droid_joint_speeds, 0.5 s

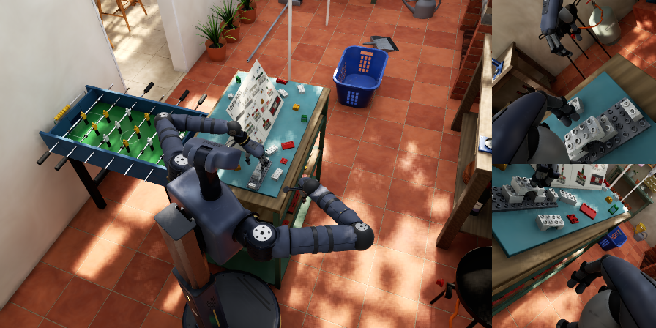R joints 87 43 -105 117 -124 44 -141, 474 -58 940, 1 1 -100, 65 76 1, 44, tips 15 17 124, 24 77 126, 6 76 125, -10 40 66, -21 39 59. L joints 76 71 -88 120 94 -47 -24, 439 212 964, 2 1 -100, -40 92 0, 56, tips 15 -11 124, 24 -82 126, 6 -82 126, -10 -41 62, -21 -39 56. Torso joints 734. Base. Camera -373 -751 2437, 40 51 -76, 73 -68 -7

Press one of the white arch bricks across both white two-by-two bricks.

[0.00, 0.00, 0.00, 0.00, 0.00, 0.00, 0.00, 0.54, 0.000, 0.000, 0.000, 0.000, 0.000, 0.000, 0.000, 0.000, 0.000, 0.000, 0.000, 0.000, 0.000, 0.000, 0.000, -0.07, 0.09, 0.00, -0.03, 0.09, 0.02, -0.17, 0.40, 0.000, 0.000, 0.000, 0.000, 0.000, 0.000, 0.000, 0.000, 0.000, 0.000, 0.000, 0.006, -0.001, 0.000, 0.007, 0.000, 0.000, 0.000, 0.000]
